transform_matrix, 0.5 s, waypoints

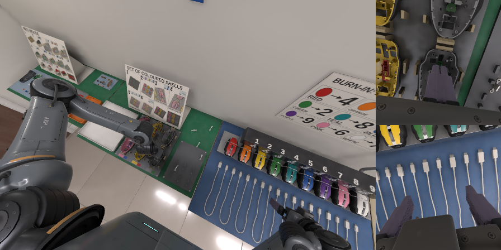R 296 -403 147, 34 0 -94, 0 -100 0, 94. L 273 248 45, 5 0 -100, -1 -100 0, 1. Base. Head 25 66. Camera 214 25 793, 37 17 -91, 42 -91 0
right matrix: 0.940 0.004 0.342 0.296 0.003 -1.000 0.004 -0.403 0.342 -0.003 -0.940 0.147; gripper: 0.094
left matrix: 0.999 -0.013 0.048 0.273 -0.013 -1.000 0.000 0.248 0.048 -0.001 -0.999 0.045; gripper: 0.001
base: 0.000 0.000 0.000
head: 0.436 1.150

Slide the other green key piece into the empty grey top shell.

left matrix: 0.999 -0.014 0.041 0.262 -0.014 -1.000 -0.002 0.248 0.041 0.001 -0.999 0.041; gripper: 0.000
head: 0.434 1.151
